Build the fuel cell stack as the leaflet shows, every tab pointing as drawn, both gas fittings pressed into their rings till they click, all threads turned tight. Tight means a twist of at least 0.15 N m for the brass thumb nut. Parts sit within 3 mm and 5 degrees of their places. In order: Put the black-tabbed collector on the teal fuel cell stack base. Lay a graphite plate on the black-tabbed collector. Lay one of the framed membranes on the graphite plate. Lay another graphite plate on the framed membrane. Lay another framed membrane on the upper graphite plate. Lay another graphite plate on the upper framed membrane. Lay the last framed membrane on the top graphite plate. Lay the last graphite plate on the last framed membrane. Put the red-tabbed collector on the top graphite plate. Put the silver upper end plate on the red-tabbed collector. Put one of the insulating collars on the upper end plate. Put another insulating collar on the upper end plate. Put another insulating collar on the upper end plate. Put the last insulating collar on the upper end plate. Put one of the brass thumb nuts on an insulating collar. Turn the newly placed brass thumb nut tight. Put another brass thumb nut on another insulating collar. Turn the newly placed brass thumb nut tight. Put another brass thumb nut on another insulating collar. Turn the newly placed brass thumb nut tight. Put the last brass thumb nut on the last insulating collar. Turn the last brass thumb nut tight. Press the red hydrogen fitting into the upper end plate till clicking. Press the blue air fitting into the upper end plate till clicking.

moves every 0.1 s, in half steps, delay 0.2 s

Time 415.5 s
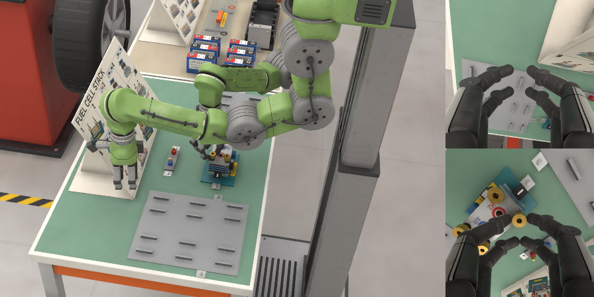C543 R503800572500600500438500421020t518482647i518518647m482508643r482491643e558761621 L450791531501600500496500600017t518517647i518484647m482484647r482516647e525744535

R500498484498382500500t500499500i500501500m500507502r500495502
R502498484498384500500m500508503r500493503
R506500485498384500500t500501500
R510498484500384500500m500504501r500495501
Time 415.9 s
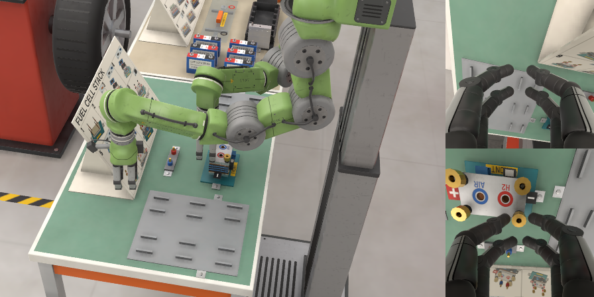C543 R502800569501600500516500401024t518480647i518520647m482514645r482486645e557758620 L450791531501600500496500600017t518517647i518484647m482484647r482516647e525744535

R512498486500384502500m500503501
R517498490498384502500
R519500493498384500500
R520500497500382500500
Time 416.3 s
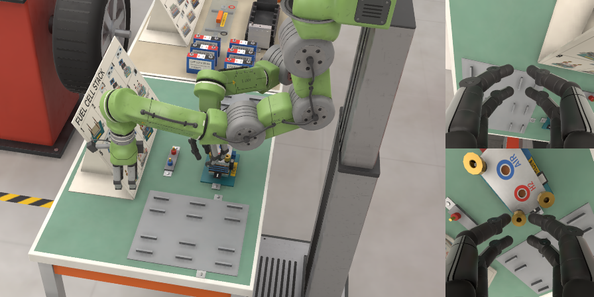C543 R504800565500600500583500445023t518481647i518520647m482519647r482481646e557755619 L450791531501600500496500600017t518517647i518484647m482484647r482516647e525744535

R518500500500386500500t500504500i500497500m500497500r500502501
R518500501500406500500t500506500i500495500m500495500r500504501
R512498502500432500500m500495500
R508498503500462500500t500503499i500498499m500498499r500502499
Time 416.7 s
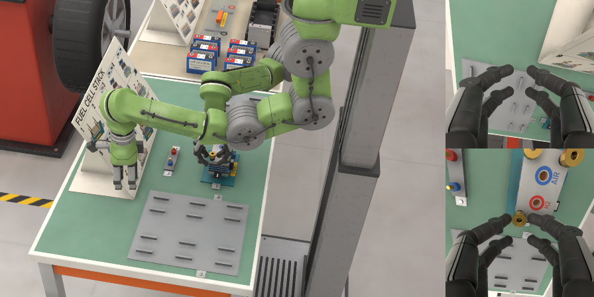C543 R508800565500600500597500524017t519484648i518517647m482516647r482483647e559753620 L450791531501600500496500600017t518517647i518484647m482484647r482516647e525744535

Rt500508496i500490495m500492496r500509496
Rt500513494i500483492m500485493r500515493
Rt500515494i500481492m500484493r500516493
Rt500516493i500479491m500487494r500513494
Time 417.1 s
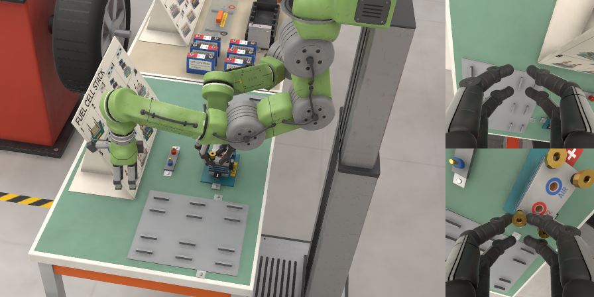C543 R508801565500600501594500535015t519485647i518515646m482508643r482492643e560752621 L450791531501600500496500600017t518517647i518484647m482484647r482516647e525744535

hold
Ri500480491m500491495r500510495
R504496501i500480492m500491496r500509496
hold
Rt500514493i500481492m500492496r500508496
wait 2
R500496500500522500500
R496496499500548500500t499517493i500480491m500490495r500510495
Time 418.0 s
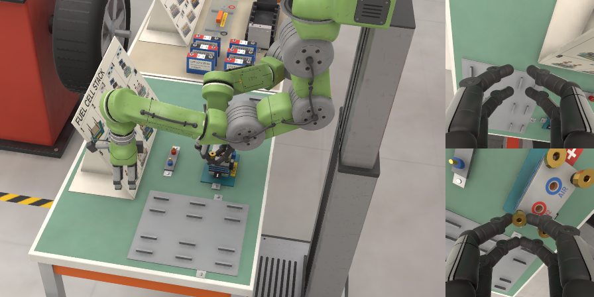C543 R509800565500600500594500535014t519485646i518515646m482505642r482494642e560752621 L450791531501600500496500600017t518517647i518484647m482484647r482516647e526744535

R490496499500580502500
R486496502500602502500i500479491m500489495r500511495
R486496504500616502500
R487496508500618500500
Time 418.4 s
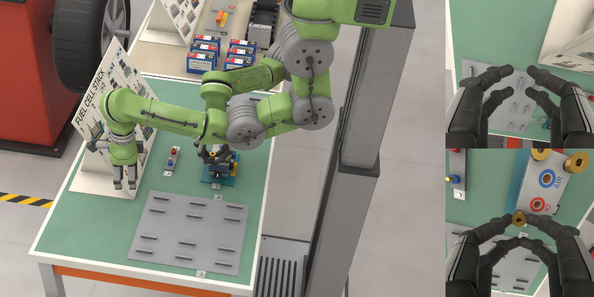C543 R507800565500600500600500495014t518485647i518515646m482505642r482494642e558754620 L450791531501600500496500600017t518517647i518484647m482484647r482516647e526744535

R488496512500618500500t501516493i500481491m500491495r500509495
R490496514500616500500t501515494i500482492m500492496r500508496
R494496517500616500500
R497496519502618500500
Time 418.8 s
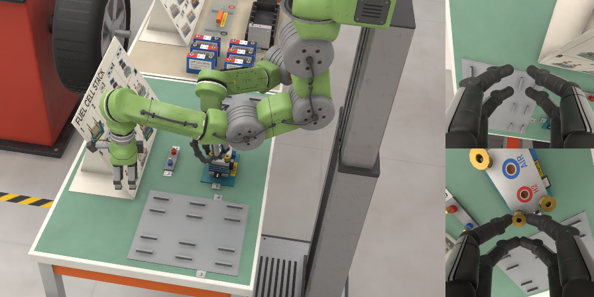C543 R503800566500600500564500423014t518484647i518515646m482505642r482494643e557757619 L450791531501600500496500600017t518517647i518484647m482484647r482516647e526744535

R501496520502618500500t500514494i500483493m500493497r500507497
R505498520500616500500t500513494m500494497r500506497
R509498519500616500500i500484493
R510496517500616500500t500512495m500495498r500505498
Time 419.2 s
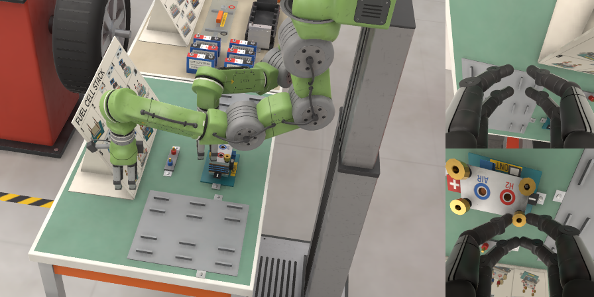C543 R502800570500600500487500401014t518485647i518515647m482505643r482494643e557760620 L450791531501600500496500600017t518517647i518484647m482484647r482516647e526744535

R514498514500616500500
R516498512500612500500t500512495r500506498e509504509
R515496508500594498500r500506497e507500505
R513496506500566498500t500509496i500487495m500496498r500504498e505500503
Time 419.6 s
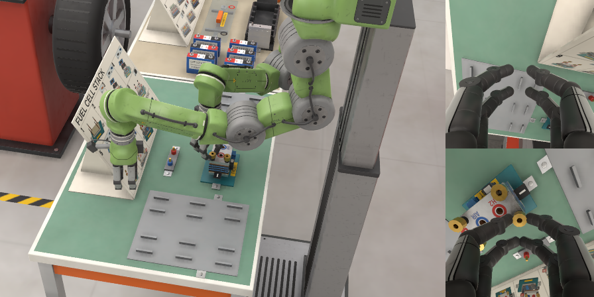C543 R504800573499600500419500442014t518485647i518515647m482506643r482493643e559763622 L450791531501600500496500600017t518517647i518484647m482484647r482516647e526744535

R505498503500516500500t500503499i500495498m500498499r500501499e500500498
R498498500500466500500t500499500i500501500m500501500r500499500
R491498495500422500500t500499500r500499500
R489498491500398500500t500498500i500501500m500502500r500498500
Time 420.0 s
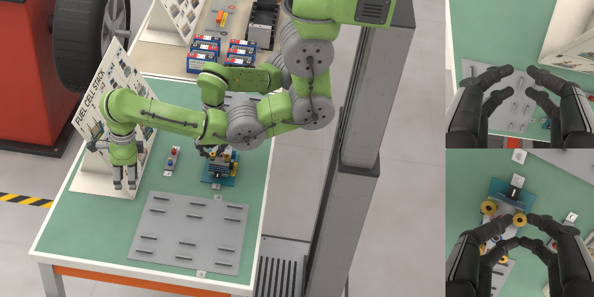C543 R506800574500600500405500470016t518484647i518516647m482506643r482493643e559762623 L450791531501600500496500600017t518517647i518484647m482484647r482516647e526744535

R490498489500386500500t500498500i500502500m500503500r500498500
R492500487498384500500t500497500i500503500m500503500r500497500
R496500484498382500500t500499500i500502500m500504501r500496501
R500498484500384500500m500507502r500494502
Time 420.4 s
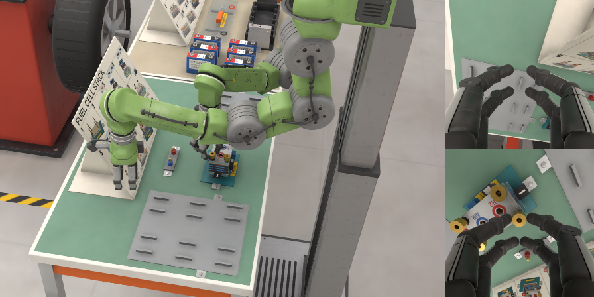C543 R503800572500600501447501415021t518481647i518518647m482509643r482491643e558760621 L450791531501600500496500600017t518517647i518484647m482484647r482516647e525744535

R504498483500384500500m500507503r500494503
R506498485500382500500m500507502r500494502
R510498486498384500500
R512498486498384500500m500503501
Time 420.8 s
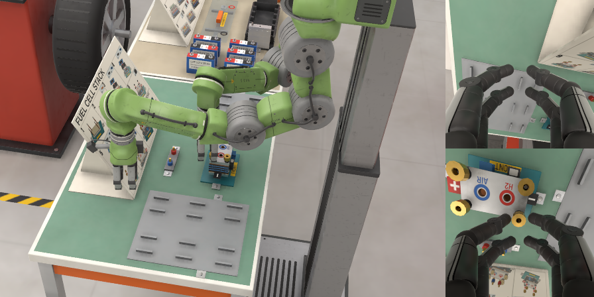C543 R503800568500600501527500404023t518481647i518520647m482516645r482484646e557757619 L450791531501600500496500600017t518517647i518484647m482484647r482516647e526744535

R517500490500384500500
R517500494500384500500r500499501
R520498495498384500500
R520498499498388500500t500504499i500497499m500497500r500502500
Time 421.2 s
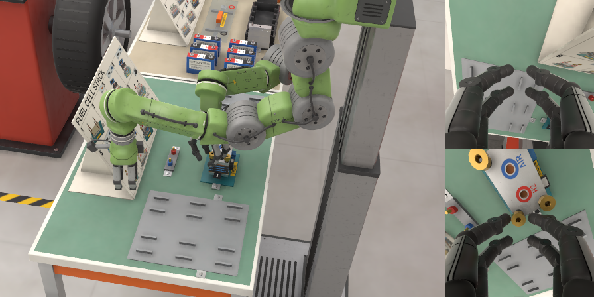C543 R505800565500600501589500454023t518481647i518520647m482519646r482481646e558754619 L450791531501600500496500600017t518517647i518484647m482484647r482516647e525744535

R517500504500406502500t500506500i500495500m500495500r500505500
R513500504500430500500m500495500r500505500
R508498503500462500500t500501500i500499500m500499500r500501500
Rt500507497i500491497m500492497r500508497
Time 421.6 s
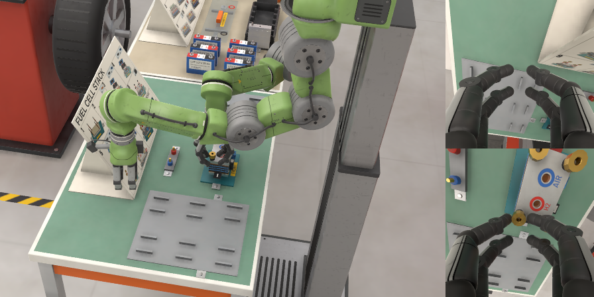C543 R508800565500600500597500524017t518483647i518517647m482516647r482484647e560753621 L450791531501600500496500600017t518517647i518484647m482484647r482516647e525744535

Rt500513494i500484493m500485493r500515493
Rt500515493i500482491m500483492r500517492
R502498500500504500500t500516493i500480491m500487494r500513494
R500500498498522500500m500490496r500510496e498492498 Le498502500
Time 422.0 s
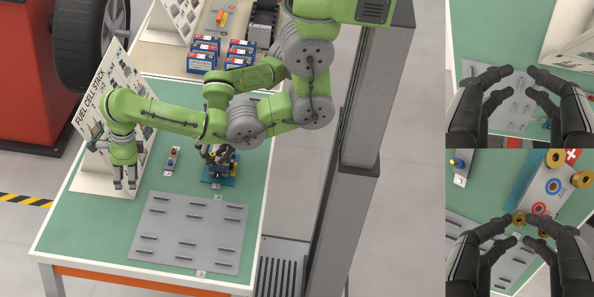C543 R508800565500600500594500535014t518484647i518515646m482506642r482494643e560752621 L450791531501600500496500600017t518517647i518484647m482484647r482516647e525744535

R496500499498548500500i500480491m500489495r500511495
R490500499500580500500
R486500500500604500500
R484500504500614500500t500515494i500481492m500490496r500510496
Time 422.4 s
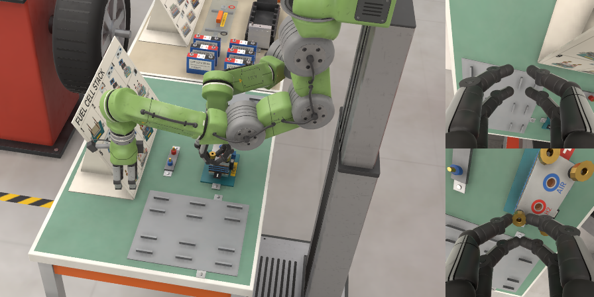C543 R508800565500600499599500513014t518485647i518515646m482505643r482494643e559752620 L450791531501600500496500600017t518517647i518484647m482484647r482516647e525744535

R487500508500616500500
R488500512500616500500
R490500514500616500500i500482493m500491496r500509496
R494500517500618500500t500514494i500483493m500492496r500508496
